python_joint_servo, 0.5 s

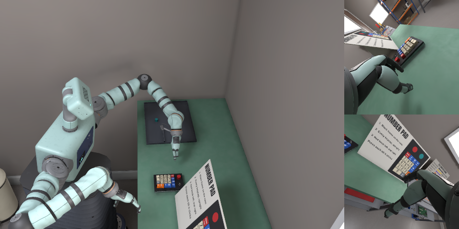R joints 75 103 -38 136 -120 90 -147, 420 -282 224, 0 0 -100, 100 0 0, 81, tips 13 -10 103, 18 89 104, 3 90 105. L joints 96 75 -97 100 -59 43 117, 524 194 60, 2 -6 -100, -29 95 -6, 25, tips 13 -13 104, 13 -65 106, 5 -36 61. Torso joints 201. Camera 723 -985 1331, -14 76 -63, 98 21 3
right.servo_j([1.301, 1.803, -0.670, 2.367, -2.091, 1.567, -2.563])
right.gripper.move(0.081)
right.move_thumb(0.013, -0.010, 0.103)
right.move_index(0.018, 0.089, 0.104)
right.move_middle(0.003, 0.090, 0.105)
left.servo_j([1.683, 1.311, -1.697, 1.744, -1.025, 0.751, 2.035])
left.gripper.move(0.025)
left.move_thumb(0.013, -0.013, 0.104)
left.move_index(0.013, -0.065, 0.106)
left.move_middle(0.005, -0.036, 0.061)
torso.move(0.201)

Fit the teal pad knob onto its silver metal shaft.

right.servo_j([1.302, 1.801, -0.671, 2.366, -2.095, 1.570, -2.564])
left.servo_j([1.534, 1.662, -1.650, 1.826, -0.925, 0.932, 1.639])
